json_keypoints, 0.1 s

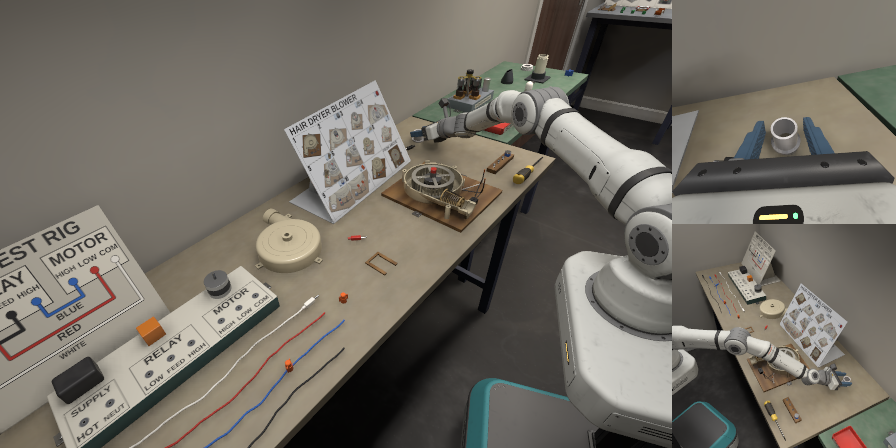R 586 -744 37, 75 -52 -41, -57 -82 0, 52. Base. Camera 395 580 701, 31 -70 -64, -94 -33 -8
{"arm": {"points": [496.2, -681.9, 86.8, 606.8, -714.3, 37.3, 565.5, -773.8, 37.0]}, "base": [0.0, 0.0, 0.000]}

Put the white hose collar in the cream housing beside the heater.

{"arm": {"points": [496.5, -682.0, 86.4, 595.5, -730.9, 36.9, 577.0, -757.5, 36.7]}, "base": [0.1, 0.0, 0.000]}
